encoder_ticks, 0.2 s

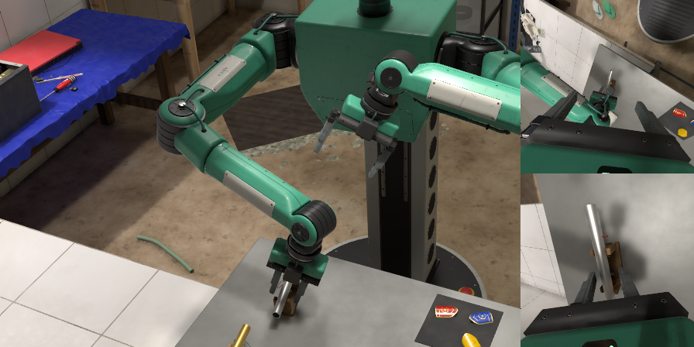R joints 91 7 -104 83 -96 94 -113, 593 -6 38, 6 -34 -94, -16 92 -35, 42. L joints 101 46 -75 132 -83 76 -76, 436 77 288, 25 -43 -87, -20 86 -48, 110. Torso joints 565. Camera 1621 599 1210, -69 -42 -59, -45 89 -11
3078,2130,863,2997,953,3123,761,42,3200,2573,1200,3547,1108,2913,1188,110,565

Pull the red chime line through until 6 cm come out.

3092,2128,874,3005,962,3133,765,46,3200,2573,1200,3547,1108,2913,1188,110,565
